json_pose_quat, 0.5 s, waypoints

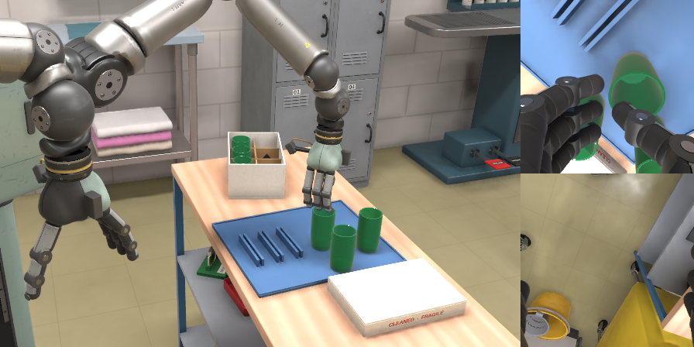R 409 -36 1053, 0 0 -100, 0 100 0, 126, tips 0 -75 145, 23 74 147, 0 74 147, -23 74 147. L 367 622 881, 4 -10 -99, -27 96 -11, 7, tips 0 13 145, 23 -12 147, 0 -11 147, -23 -11 146. Base. Camera 1080 -439 1569, -58 69 -44, 75 66 3
{"right": {"position": [0.409, -0.036, 1.053], "rotation": [0.001, 0.000, -1.000, 0.001], "gripper": 0.126, "thumb": [0.000, -0.075, 0.145], "index": [0.023, 0.074, 0.147], "middle": [0.000, 0.074, 0.147], "ring": [-0.023, 0.074, 0.147]}, "left": {"position": [0.367, 0.622, 0.881], "rotation": [0.010, -0.137, 0.989, -0.053], "gripper": 0.007, "thumb": [0.000, 0.013, 0.145], "index": [0.023, -0.012, 0.147], "middle": [0.000, -0.011, 0.147], "ring": [-0.023, -0.011, 0.146]}, "base": [0.000, 0.000, 0.000]}

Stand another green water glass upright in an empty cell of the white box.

{"right": {"position": [0.409, -0.036, 1.052], "rotation": [0.001, 0.000, -1.000, 0.000]}, "left": {"position": [0.368, 0.621, 0.849], "rotation": [0.010, -0.133, 0.990, -0.053], "gripper": 0.014, "thumb": [0.000, 0.017, 0.145], "index": [0.023, -0.016, 0.147], "middle": [0.000, -0.015, 0.147], "ring": [-0.023, -0.015, 0.147]}}
